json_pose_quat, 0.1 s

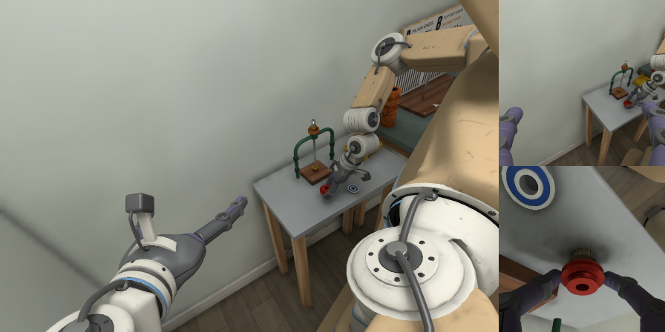R 366 -151 36, 40 15 -90, -35 94 0, 42, tips 0 -29 146, 0 30 146. L 309 330 479, 60 -69 -40, -75 -66 1, 126, tips 0 75 146, 0 -74 147. Base. Camera 29 421 779, 59 -46 -66, -73 -66 -19
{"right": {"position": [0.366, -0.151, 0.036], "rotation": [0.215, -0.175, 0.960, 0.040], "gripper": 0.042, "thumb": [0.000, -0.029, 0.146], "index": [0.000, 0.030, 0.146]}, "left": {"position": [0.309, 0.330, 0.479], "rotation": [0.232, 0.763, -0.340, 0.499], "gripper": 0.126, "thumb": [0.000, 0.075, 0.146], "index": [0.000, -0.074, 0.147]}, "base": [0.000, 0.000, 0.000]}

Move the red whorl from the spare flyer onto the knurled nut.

{"right": {"position": [0.365, -0.150, 0.026], "rotation": [0.215, -0.176, 0.960, 0.040], "gripper": 0.027, "thumb": [0.000, -0.019, 0.143], "index": [0.000, 0.015, 0.143]}, "left": {"rotation": [0.231, 0.763, -0.341, 0.499]}}
